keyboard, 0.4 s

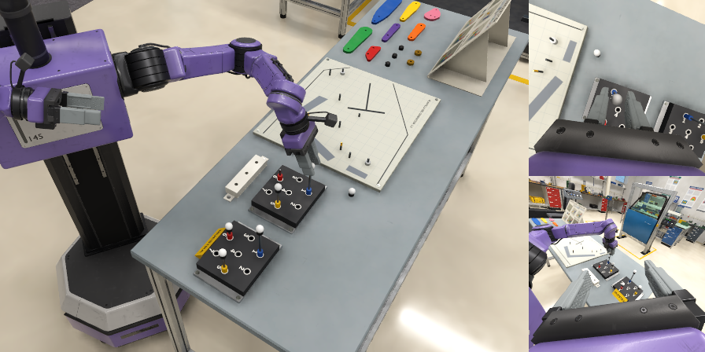R -349 674 783, 96 25 13, 22 -40 -89, 94. L 115 928 861, 33 93 -15, -41 0 -91, 31. Base. Camera 1869, 0 75 66, 100 0 0

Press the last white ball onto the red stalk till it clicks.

L> d4 r31 w2
